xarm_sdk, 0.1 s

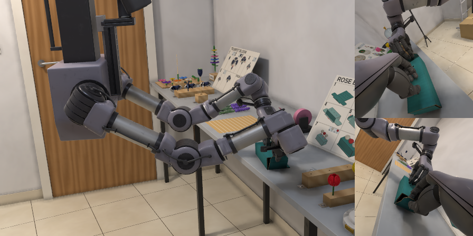R 651 -97 859, 3 47 -88, 6 88 47, 3, tips 14 36 123, 21 52 124, 5 55 123, -12 57 123, -30 54 110. L 644 29 863, 2 -7 -100, -22 97 -8, 18, tips 15 -30 124, 22 -64 125, 5 -64 125, -12 -64 121, -32 -65 109. Base. Camera 332 -1457 1419, -1 96 -28, 100 -1 -6
right.set_servo_cartesian([651.2, -96.7, 859.1, 152.2, 0.1, 176.3])
right.set_gripper_position(26)
right.move_thumb(14.3, 35.7, 123.0)
right.move_index(20.9, 52.4, 124.5)
right.move_middle(5.0, 54.8, 123.4)
right.move_ring(-11.6, 57.1, 122.9)
right.move_little(-29.6, 54.4, 109.5)
left.set_servo_cartesian([643.7, 28.5, 863.4, -175.7, 0.2, -167.5])
left.set_gripper_position(163)
left.move_thumb(14.6, -30.5, 124.0)
left.move_index(22.0, -64.2, 125.0)
left.move_middle(5.0, -63.5, 125.1)
left.move_ring(-12.3, -64.1, 121.5)
left.move_little(-31.9, -65.3, 109.1)
base.move(0.0, 0.0, 0.0)

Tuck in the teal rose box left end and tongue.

right.set_servo_cartesian([652.6, -127.7, 859.5, 143.6, -0.1, 176.3])
right.set_gripper_position(0)
right.move_thumb(15.0, 39.0, 122.2)
right.move_index(20.8, 51.8, 124.0)
right.move_middle(5.0, 54.2, 123.1)
right.move_ring(-11.5, 56.4, 122.7)
right.move_little(-29.2, 54.0, 109.5)
left.set_servo_cartesian([642.5, 28.3, 852.5, -175.2, 0.0, -167.7])
left.set_gripper_position(226)
left.move_thumb(10.0, -22.8, 125.6)
left.move_index(21.8, -64.7, 125.0)
left.move_middle(5.0, -63.2, 125.1)
left.move_ring(-12.5, -64.1, 121.4)
left.move_little(-31.5, -64.6, 109.1)
